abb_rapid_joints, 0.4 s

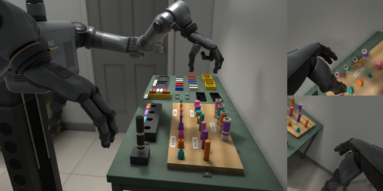R joints -15 56 43 135 69 -95 16, 407 -450 213, 0 0 -100, 100 0 0, 96, tips 17 -13 122, 29 106 123, 6 107 125, -18 107 121. L joints 67 31 -44 92 42 -91 52, 671 26 224, 0 0 -100, -99 10 0, 68, tips 17 -4 124, 27 -88 125, 6 -89 125, -13 -40 67. Torso joints 654. Base. Camera 589 -787 412, -17 92 -34, 99 17 -3
T_ROB_R: MoveAbsJ [-14.6,55.8,43.0,135.2,69.1,-94.9,15.7], vmax, fine, tool0;
T_ROB_R: g_MoveTo 96.0;
T_ROB_R: Set_thumb [16.8,-12.7,121.9];
T_ROB_R: Set_index [29.1,106.0,123.5];
T_ROB_R: Set_middle [5.6,107.0,124.6];
T_ROB_R: Set_ring [-18.0,106.8,121.1];
T_ROB_L: MoveAbsJ [67.4,30.9,-43.7,91.6,41.7,-91.0,51.6], vmax, fine, tool0;
T_ROB_L: g_MoveTo 68.4;
T_ROB_L: Set_thumb [17.1,-3.6,124.1];
T_ROB_L: Set_index [27.3,-88.1,124.8];
T_ROB_L: Set_middle [5.6,-88.8,124.6];
T_ROB_L: Set_ring [-13.1,-39.9,66.9];
Set_torso [653.5];
Set_base [0.0,0.0,0.0];

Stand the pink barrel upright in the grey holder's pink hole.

T_ROB_R: MoveAbsJ [-14.6,55.8,42.9,135.2,69.1,-94.9,15.8], vmax, fine, tool0;
T_ROB_L: MoveAbsJ [63.9,32.1,-43.9,80.9,43.4,-77.0,38.8], vmax, fine, tool0;
T_ROB_L: g_MoveTo 52.5;
T_ROB_L: Set_thumb [17.1,-13.8,123.6];
T_ROB_L: Set_index [26.4,-78.1,124.4];
T_ROB_L: Set_middle [5.6,-78.0,124.1];
T_ROB_L: Set_ring [-12.6,-39.6,67.2];
